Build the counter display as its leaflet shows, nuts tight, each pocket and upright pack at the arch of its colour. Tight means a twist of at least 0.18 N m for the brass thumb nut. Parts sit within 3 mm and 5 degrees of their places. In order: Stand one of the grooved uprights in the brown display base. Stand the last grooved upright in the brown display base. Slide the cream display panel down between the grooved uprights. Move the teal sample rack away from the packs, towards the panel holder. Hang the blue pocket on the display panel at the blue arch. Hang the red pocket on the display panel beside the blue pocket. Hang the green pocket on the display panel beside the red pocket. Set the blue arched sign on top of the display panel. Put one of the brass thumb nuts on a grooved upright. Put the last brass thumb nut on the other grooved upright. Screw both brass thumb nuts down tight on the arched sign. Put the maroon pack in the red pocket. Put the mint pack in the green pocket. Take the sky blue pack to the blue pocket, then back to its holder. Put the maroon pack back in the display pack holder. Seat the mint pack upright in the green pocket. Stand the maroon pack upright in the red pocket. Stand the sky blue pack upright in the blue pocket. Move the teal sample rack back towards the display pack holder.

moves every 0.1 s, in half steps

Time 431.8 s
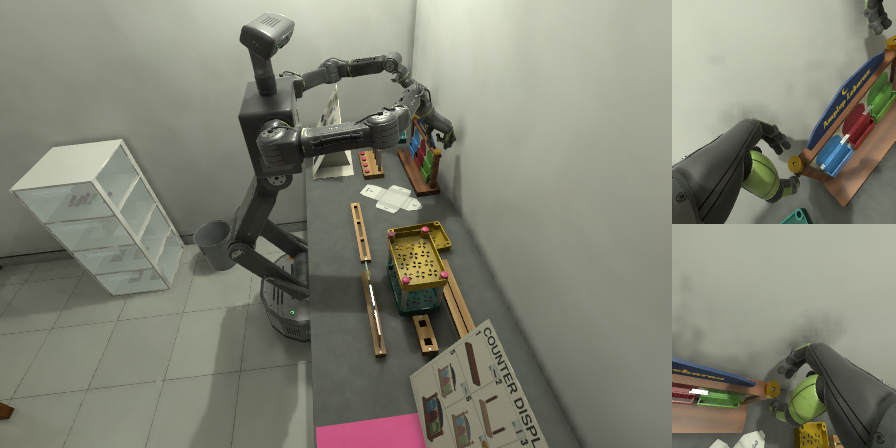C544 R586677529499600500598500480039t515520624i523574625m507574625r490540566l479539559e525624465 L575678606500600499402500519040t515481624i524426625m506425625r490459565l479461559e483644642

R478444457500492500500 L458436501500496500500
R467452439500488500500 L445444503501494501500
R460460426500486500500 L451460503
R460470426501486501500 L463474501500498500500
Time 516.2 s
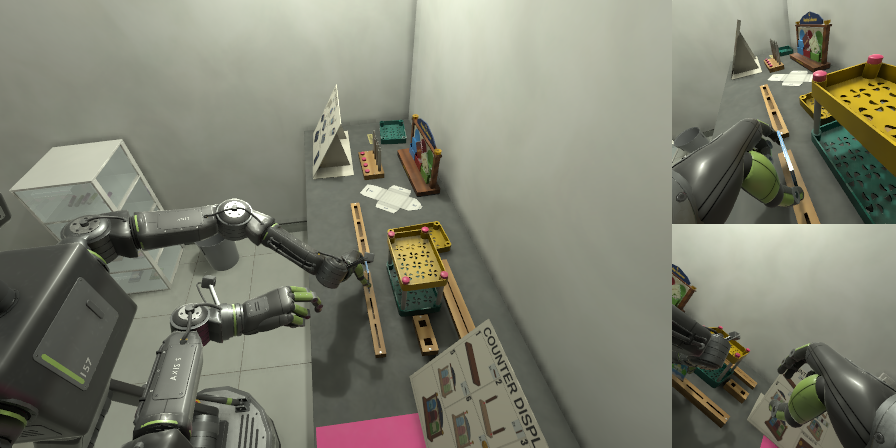C544 R475659343557580518576440525039t515520624i523574625m507574625r490540566l479539559e437619253 L509719413545589507509504400046t515495624i515411625m506456565r490458557l478459552e422652411

L497500497506500500500
L498502493508500500500
L498504493508500500500
L498504493508500500500
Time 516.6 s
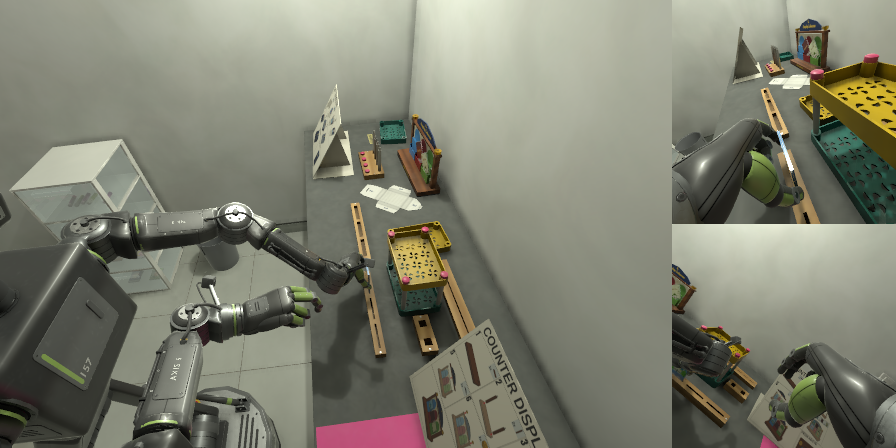C544 R475659343557580518576440525039t515520624i523574625m507574625r490540566l479539559e437619253 L509721413545589512509510401046t515495624i515411625m506456565r490458557l478459552e423653409

L497502494508500500500
hold
hold
hold
L497500497
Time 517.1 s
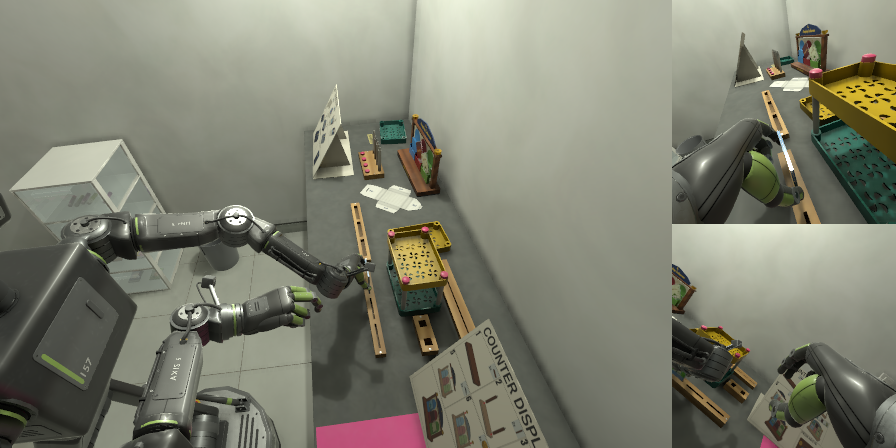C544 R475659343557580518576440525039t515520624i523574625m507574625r490540566l479539559e437619253 L509721412545588515509512401046t515495624i515411625m506456565r490458557l478459552e424654407

L498504496501498501500
L498506496
L497504497
L499504499503500500500
